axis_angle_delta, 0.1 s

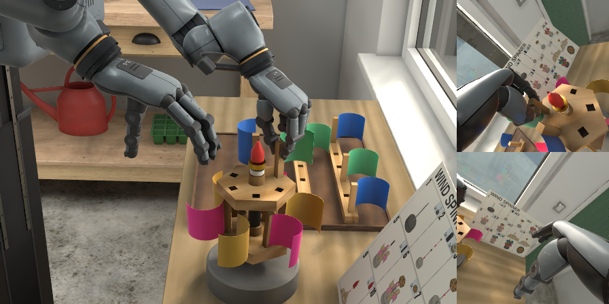R 466 -294 379, 22 1 -98, 97 6 22, 96, tips 17 -13 122, 29 106 123, 6 107 125, -18 107 121. L 544 -18 261, 6 -1 -100, -96 27 -6, 0, tips 17 -35 123, 24 -56 124, 6 -45 64, -14 -43 56. Base. Camera 828 -1047 812, -31 83 -47, 93 36 2

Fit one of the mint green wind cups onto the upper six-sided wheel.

right position: 0.0 0.0 0.0; thumb: 0.0 0.0 0.0; index: 0.0 0.0 0.0; middle: 0.0 0.0 0.0; ring: 0.0 0.0 0.0
left position: 0.0 0.0 0.0; rotation: 0.45 -0.03 -0.89 0.1; thumb: 0.0 0.1 0.0; index: 0.0 -0.1 0.0; middle: 0.0 0.0 0.0; ring: 0.0 0.0 0.0
base: 0.0 0.0 0.0
